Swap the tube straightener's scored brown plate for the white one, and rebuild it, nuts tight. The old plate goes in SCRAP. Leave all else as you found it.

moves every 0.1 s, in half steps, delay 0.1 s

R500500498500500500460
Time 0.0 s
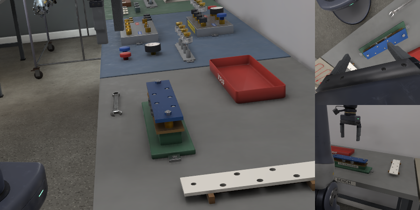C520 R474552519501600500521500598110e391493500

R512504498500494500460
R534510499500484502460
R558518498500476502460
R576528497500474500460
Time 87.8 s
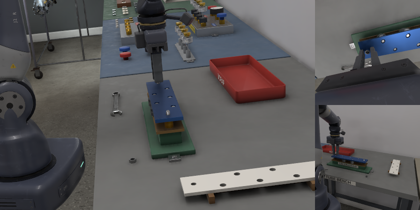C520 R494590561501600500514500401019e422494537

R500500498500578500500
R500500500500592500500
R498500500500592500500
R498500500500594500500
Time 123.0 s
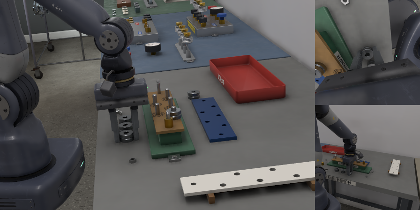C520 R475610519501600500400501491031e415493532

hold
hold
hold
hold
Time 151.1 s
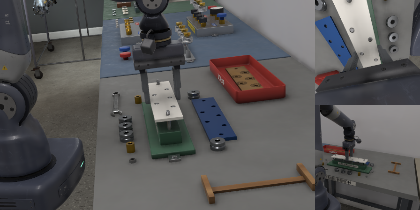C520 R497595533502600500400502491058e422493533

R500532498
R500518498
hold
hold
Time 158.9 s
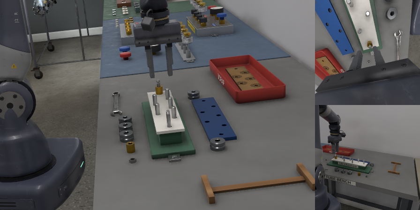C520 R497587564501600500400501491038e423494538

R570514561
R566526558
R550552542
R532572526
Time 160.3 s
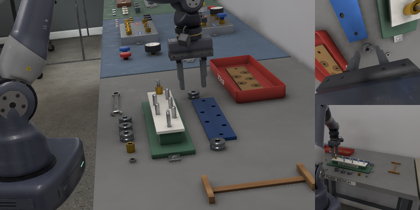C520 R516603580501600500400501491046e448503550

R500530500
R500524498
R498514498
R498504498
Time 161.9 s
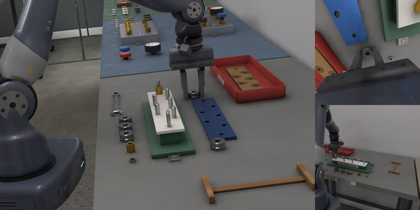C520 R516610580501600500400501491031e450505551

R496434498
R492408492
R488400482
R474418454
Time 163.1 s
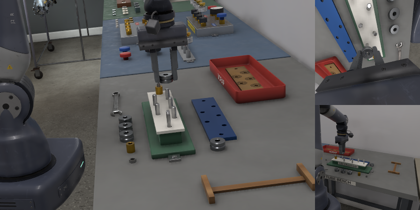C520 R499589550501600501400501491031e423494536

hold
hold
hold
R500506500
R502512500
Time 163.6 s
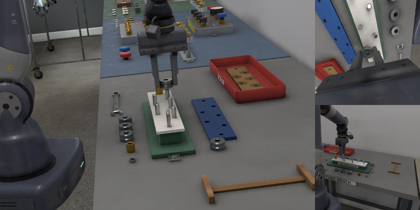C520 R499591550501600500400501491031e424494536

R500520500
R500524500
R500528500
R500528500
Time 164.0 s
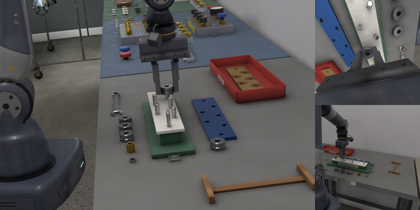C520 R499596550501600500400501491031e426494536

R500516500
hold
hold
R500502500500500498515
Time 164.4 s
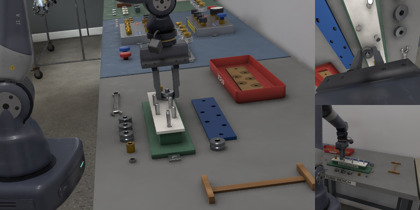C520 R499598550501600500400501491031e428495537

hold
R498500498500500500500
hold
hold
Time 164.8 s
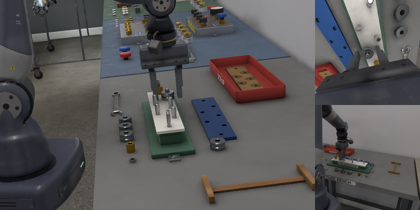C520 R499599550502600500400502491046e428495537

hold
R500470500
R494446498
R464446490
R432464482
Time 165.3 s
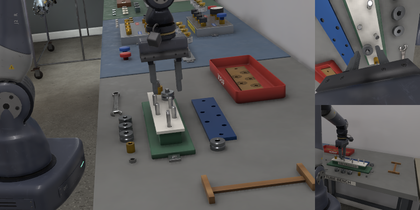C520 R499593550502600500400502491046e425494536

R410486479
R402508477
R414540481
R438564484
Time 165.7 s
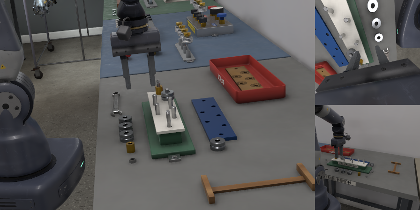C520 R482589546502600500400502491046e406493532

R466566492
R488554496
R498532498
hold
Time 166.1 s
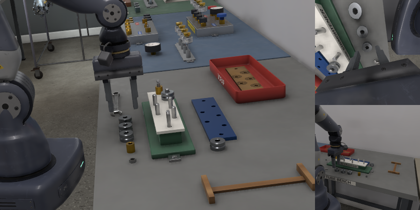C520 R473602544502600500400502491046e405493532

R500500500
hold
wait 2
R502500500
hold
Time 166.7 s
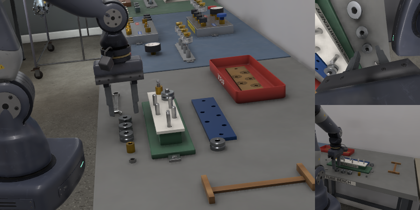C520 R473604544502600500400502491046e406493532

R502500500
hold
hold
hold
R500514498
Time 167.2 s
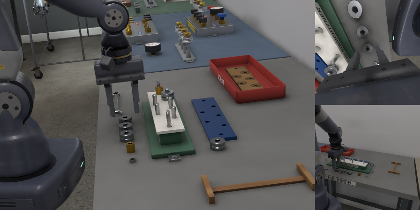C520 R473604544502600500400502491046e407493533

R500526498
R500530498
R500526498
R500516500
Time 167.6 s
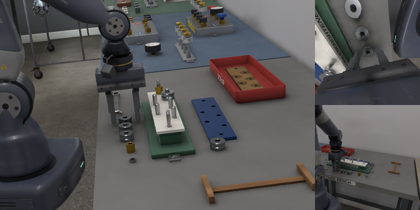C520 R473609544501600500400502491046e410493533

hold
hold
R500500498500500500460
R500500498500500500460
R500500500500500500460
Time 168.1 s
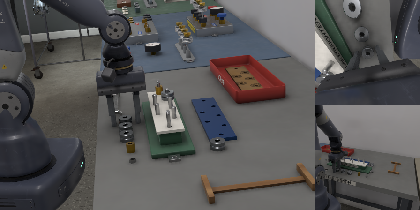C520 R473610544501600500400501491046e412493534

R500500500500500500462
hold
hold
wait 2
R500468498
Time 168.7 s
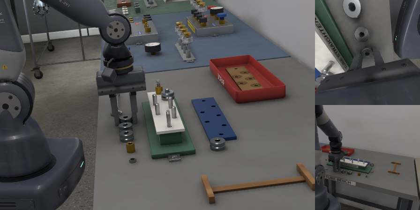C520 R473610544501600500400501491031e413493534

R500434498
R510410496
R528404494
R562428490
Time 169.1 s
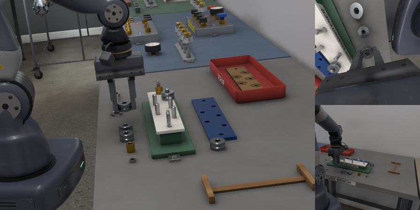C520 R474599544501600500400501491031e404493532

R586464487
R578498489
R550514492
R524512496
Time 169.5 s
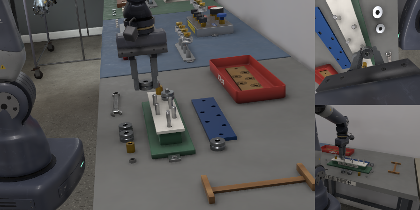C520 R489589542500600500400500491031e413493533

hold
hold
R498500498
hold
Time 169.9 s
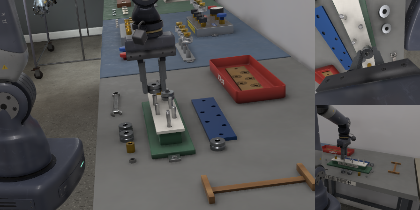C520 R492591541501600500400501491031e417493534

hold
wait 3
R498506500
R498514500
R498520500
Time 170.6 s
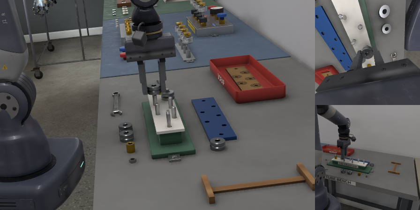C520 R492592541501600500400501491031e417493534

R500524500
R500526500
R500526500
R500516498
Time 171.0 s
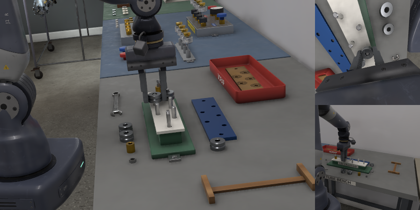C520 R492597541501600500400501491031e419493534

R500504498
hold
hold
R500500500500500498515
hold
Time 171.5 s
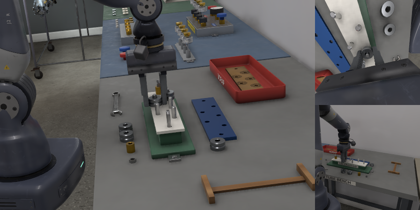C520 R492599541501600500400501491031e421493534

hold
hold
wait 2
R498476498
R494454496
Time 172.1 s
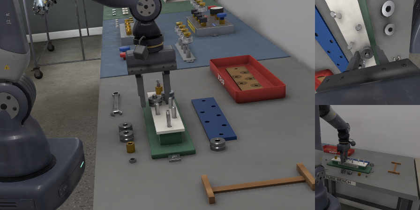C520 R492599541502600500400502491046e421493534

R476448486
R454458476
R436482466
R428512463
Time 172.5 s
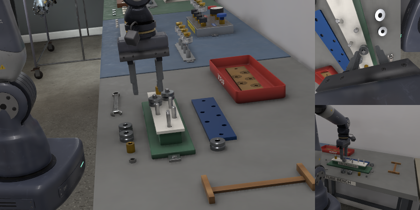C520 R487589539502600500400502491046e410493533

R438546466
R458566476500500502500
R482562488
R494548496
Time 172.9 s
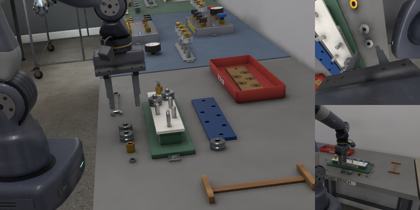C520 R474597532502600500400502491046e402493533

R500526500
hold
hold
hold
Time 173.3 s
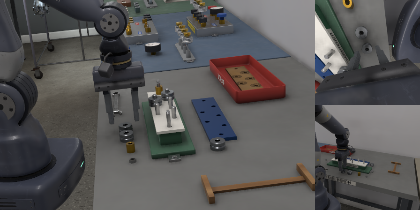C520 R474604532501600500400501491046e406493533

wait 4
R502512498
R502526498
R502530500
R500526500
